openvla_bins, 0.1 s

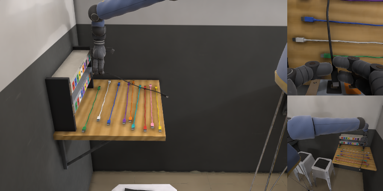R -260 -131 1503, -5 89 45, -2 45 -89, 4, tips 0 -16 159, 15 5 159, -15 16 160. Base. Camera 1557, 1 -88 -47

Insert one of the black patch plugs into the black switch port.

128 129 128 128 128 128 0 128 128 128 128 128 128 128 128 128 128 128 128
